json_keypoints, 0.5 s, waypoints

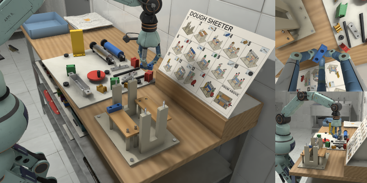R 555 -223 174, -1 -1 -100, 80 60 -1, 17, tips 0 -20 147, 12 9 144, -11 9 145. Base. Camera 13 -978 660, 46 69 -56, 84 -54 2
{"arm": {"points": [555.6, -221.9, 293.7, 539.9, -234.1, 173.9, 569.7, -211.6, 173.6], "thumb": [0.0, -20.2, 146.9], "index": [12.0, 9.3, 144.5], "middle": [-11.2, 9.3, 144.7]}, "base": [0.0, 0.0, 0.000]}

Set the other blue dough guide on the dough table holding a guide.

{"arm": {"points": [475.0, -337.6, 330.1, 467.0, -350.1, 210.5, 478.4, -330.5, 209.9], "thumb": [0.0, -11.9, 143.7], "index": [9.0, 4.3, 142.5], "middle": [-7.0, 2.8, 142.2]}, "base": [-0.1, 0.0, 0.000]}
